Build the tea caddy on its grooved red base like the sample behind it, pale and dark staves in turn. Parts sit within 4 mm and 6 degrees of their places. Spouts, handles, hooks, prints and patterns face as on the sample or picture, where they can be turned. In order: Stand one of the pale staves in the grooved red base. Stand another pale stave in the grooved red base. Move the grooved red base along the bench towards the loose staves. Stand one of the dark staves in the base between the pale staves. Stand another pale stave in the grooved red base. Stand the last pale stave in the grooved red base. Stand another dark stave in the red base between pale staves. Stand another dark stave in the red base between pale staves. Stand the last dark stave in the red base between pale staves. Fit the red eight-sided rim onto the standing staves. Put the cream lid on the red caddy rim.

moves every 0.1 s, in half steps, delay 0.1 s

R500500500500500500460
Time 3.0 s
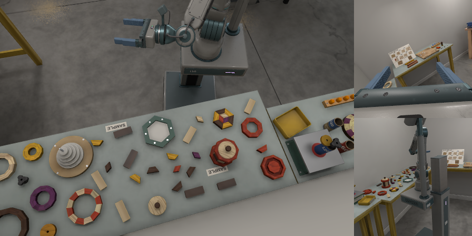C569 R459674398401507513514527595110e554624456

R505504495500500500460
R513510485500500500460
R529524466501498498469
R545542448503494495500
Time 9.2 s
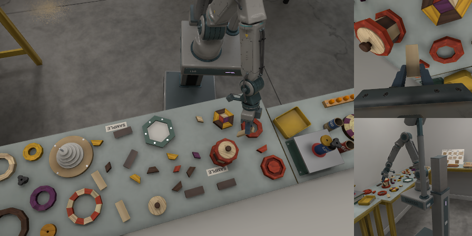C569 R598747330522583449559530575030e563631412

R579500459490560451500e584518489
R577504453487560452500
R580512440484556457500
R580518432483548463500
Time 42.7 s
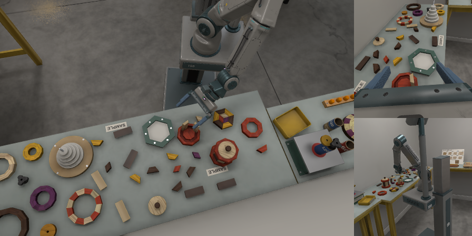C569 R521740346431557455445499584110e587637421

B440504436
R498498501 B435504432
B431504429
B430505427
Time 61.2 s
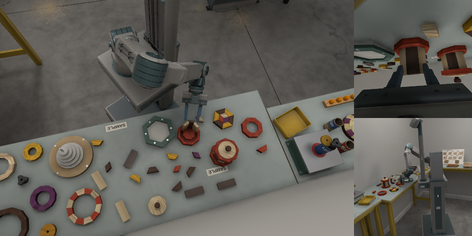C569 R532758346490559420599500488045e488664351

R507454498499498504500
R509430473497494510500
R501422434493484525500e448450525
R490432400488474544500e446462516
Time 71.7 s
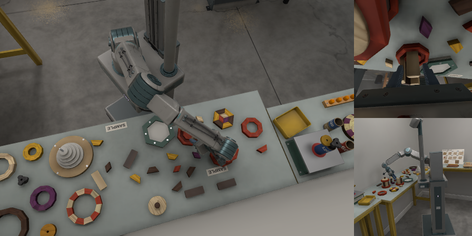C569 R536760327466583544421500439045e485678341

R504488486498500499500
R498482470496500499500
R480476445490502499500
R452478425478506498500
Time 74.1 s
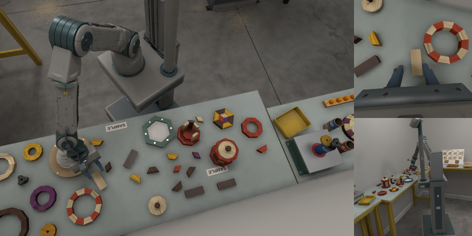C569 R429763287527588461419499441045e433645365

R485518502
hold
hold
hold
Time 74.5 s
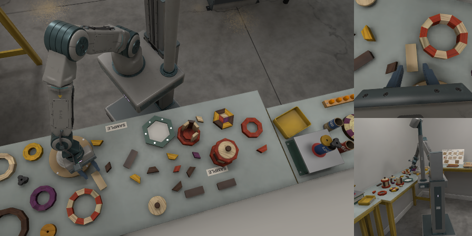C569 R426766287528588461419500442045e429648364

hold
R502504499
R505510497
R508520494
R511528491502500501500
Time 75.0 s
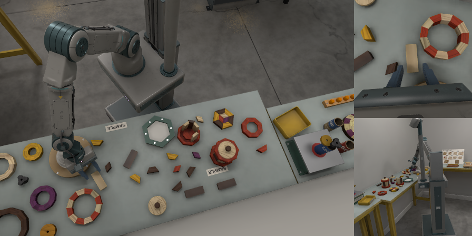C569 R427768287528588461419500442045e429648363

R508532492
R505532495
R502526499
R500516500
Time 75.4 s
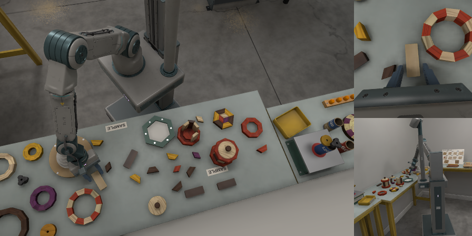C569 R428774285528588462419500442045e428652359

R500508500
hold
hold
hold
R499498502500502500472
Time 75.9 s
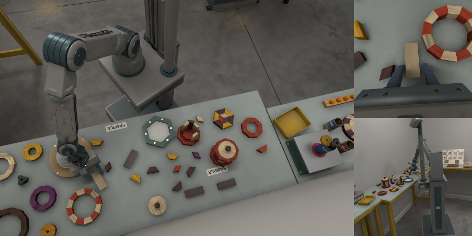C569 R428776285528588462419500442045e427653358

hold
R500500500500500500500
hold
R502494501
R503480503
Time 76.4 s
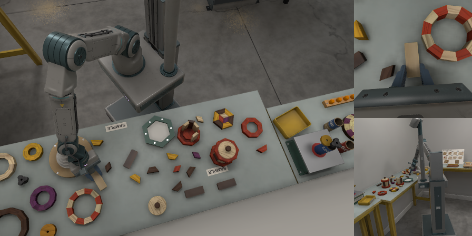C569 R428776285527588462418500442030e427653358

R514460510502502499500
R532440521509506498500
R559434535522516494500
R582440549539528488500
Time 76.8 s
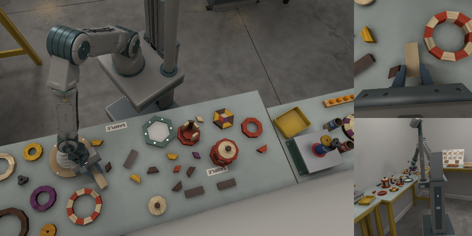C569 R431768287527589463417502444030e433648362

R593454556552536483500
R596466557560542483500
R597476555567544483500
R599482554569542483500
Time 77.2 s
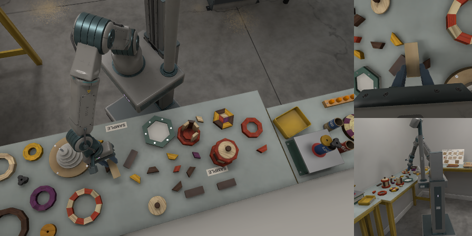C569 R449758298531594487408526470030e451641366

R601486554569542483500
R604488553568542485500
R606490552568540487500
R609492550569540490500
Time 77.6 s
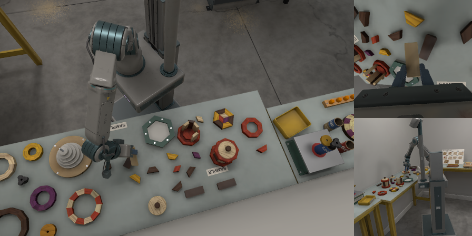C569 R470754309543588521410540516030e461645362

R613494549571540492500
R617494550570540494500
R618494546567540497500
R619496543560538500500
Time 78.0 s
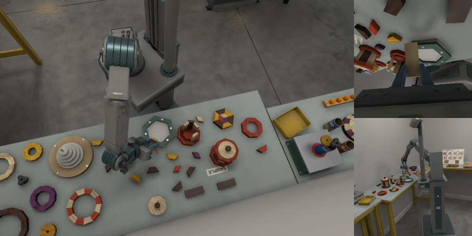C569 R494753320557568546423526558030e468652355

R610498538548530500500
R593502531529518500500
R568504523515510500500
R541508515
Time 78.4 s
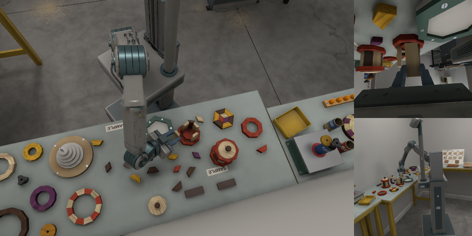C569 R516753327568550554437502578030e475656353

R521508508
hold
R502502501500500500500
hold
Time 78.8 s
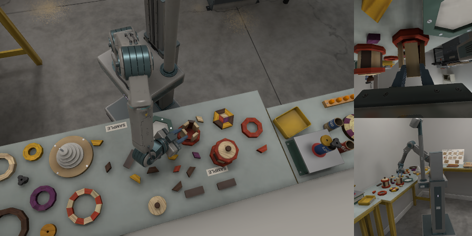C569 R523754330569549554438500579030e478656353

hold
R502502501
R504506501502500501500
R504514501
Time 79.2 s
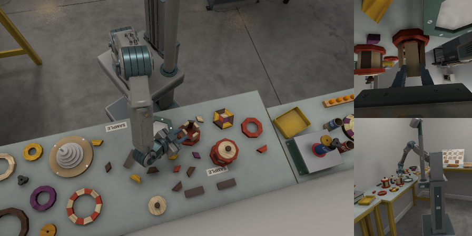C569 R523754330569549554439500579030e478656353

R502520501502500501500
R502522501
R500520500
R500522500
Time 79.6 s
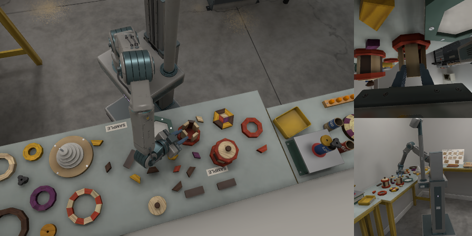C569 R523758330569549554439499579030e479659351

R499522502
R499520502
R501524502
R501524502
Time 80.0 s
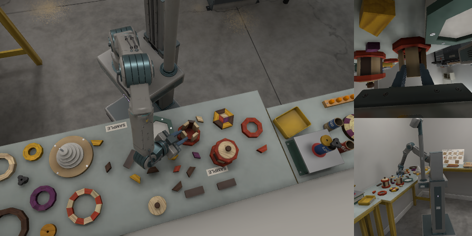C569 R523760329570546555439499579030e478661349

hold
R501522502
R501518502
R501512502
R501504502
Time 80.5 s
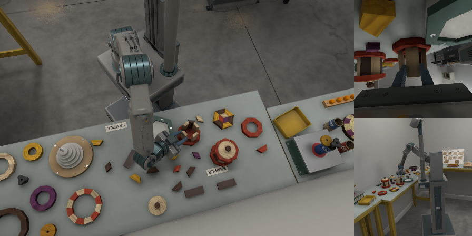C569 R523760329570546555438500579030e478662349

hold
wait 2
R500500500500500500500
hold
hold
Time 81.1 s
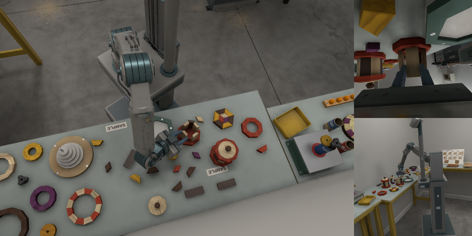C569 R523760330569548554439499579030e478661350

hold
R500500500500500500515
hold
hold
hold
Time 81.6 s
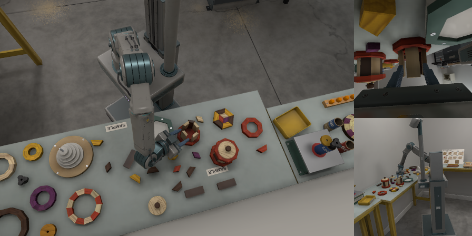C569 R523760330569548554438499579045e479661350

hold
R493494494499500502500
R490486483
R498480462489496493500
R512480441476488483500
R526486436458480470500
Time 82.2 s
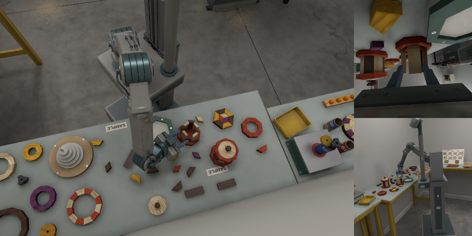C569 R522758326569549554438502578045e478660349

R534494443446474463500
R536498452439472459500
R537500456436472460500
R536502460436472460500
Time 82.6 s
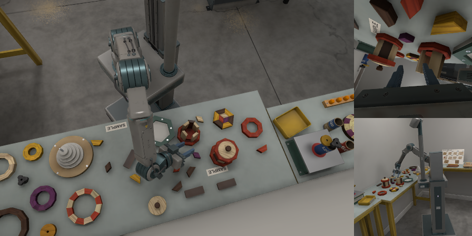C569 R529756313572550548431543558045e475664346

R536504460436472462500
R536504460433470465500
R537504462432470467500
R537504462432470469500
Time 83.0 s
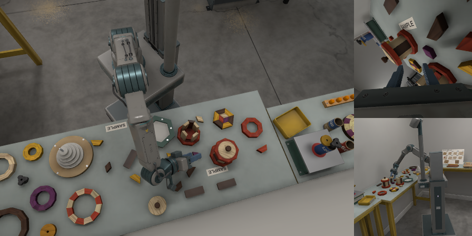C569 R536757305576550541440579514045e474667344

R535504462431470471500
R537504462431468473500
R537506462432466475500
R535506462432466477500
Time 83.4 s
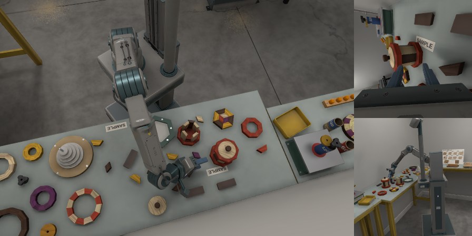C569 R544758297579552533461584461045e473671341

R535506464432466477500
R535506464429464479500
R533508461431464481500
R534508459432464484500
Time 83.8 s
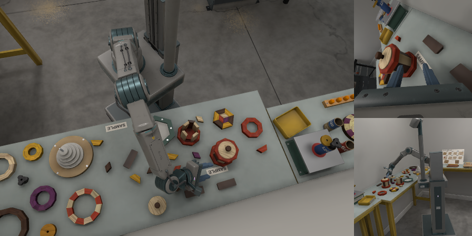C569 R552759289580554527489557419045e474676339

R534510459434466484500
R534514457443470487500
R532520457455476490500
R526522466472486495500
